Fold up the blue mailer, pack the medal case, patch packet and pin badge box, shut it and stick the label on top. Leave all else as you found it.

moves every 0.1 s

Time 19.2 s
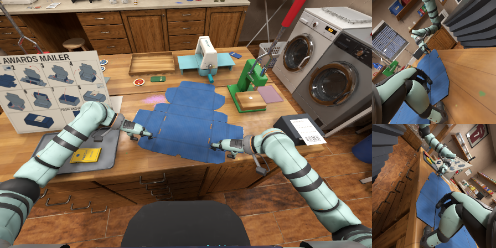C554 R537634307481598508409479537030t513510591i513569591m505537562e606614239 L458634322521598499402521504030t513490591i513432592m505463562e395602261 E499549

L500503499t499500500
hold
Lt500501500
R499502500 L501502500
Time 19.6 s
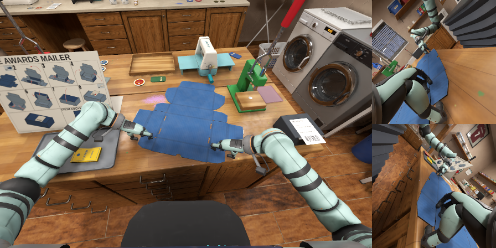C554 R537635307481598508409480537029t512511591i513569591m505537562e607614240 L458635323520598499402520504029t512489591i513432592m505463562e395602262 E499549

R497501500 L503501499
R495501500t502499500 L506501498t501501500
R493501500t502499500 L507501497
R493499500 L506499497
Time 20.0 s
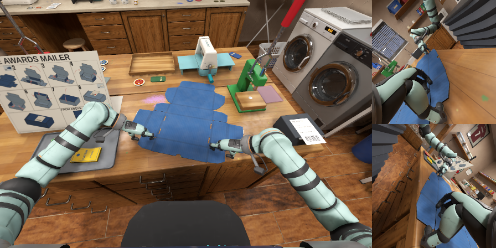C554 R535635307482598508409480537030t512510591i513569591m505537562e606614240 L459635322520598499402520504030t512490591i513432592m505463562e395602262 E499549

R495493500500501501500 L505493498500498499500e502503499
R497486500500502501500 L504486499500497499500
R496482500501503501500 L505481498500497499500
R494481501501503501500t501502499 L507481498500497499500t501497499
